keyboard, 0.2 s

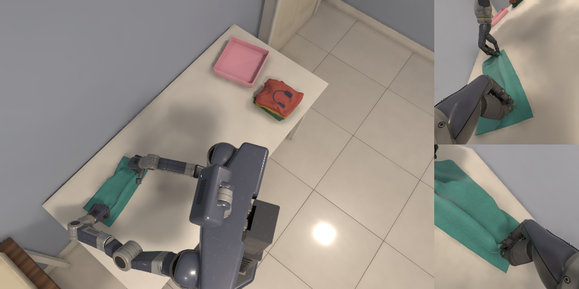R -382 1724 615, 0 100 0, -92 0 39, 0, tips 14 37 124, 21 50 125, 4 49 124, -13 50 122, -28 53 109. L -514 1724 377, 3 100 6, -42 7 -90, 0, tips 14 -37 125, 22 -48 125, 4 -49 126, -13 -47 122, -27 -49 109. Base. Camera 1747, 2 91 41, 100 -2 0

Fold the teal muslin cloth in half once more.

R> d5 w6 z17 thumb 0 -7 1 index -1 7 0 middle 0 5 0 ring 0 9 1 little 1 6 0
